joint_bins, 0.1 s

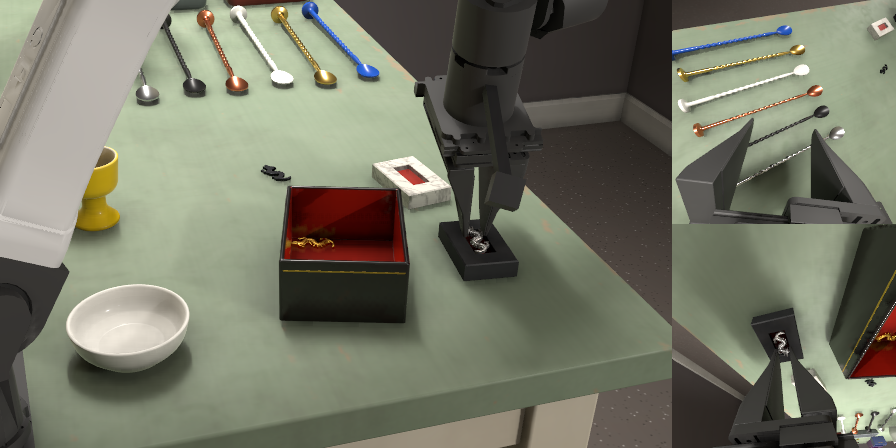R joints 14 32 84 57 78 -63, 466 -202 29, 7 24 -97, -98 21 -2, 14. L joints -40 -13 135 51 52 108, 329 345 105, 47 -41 -78, -59 -81 7, 75. Camera 112 -785 410, 32 81 -50, 94 -35 2

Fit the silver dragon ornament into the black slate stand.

128 128 128 128 128 128 68 128 128 128 128 128 128 255
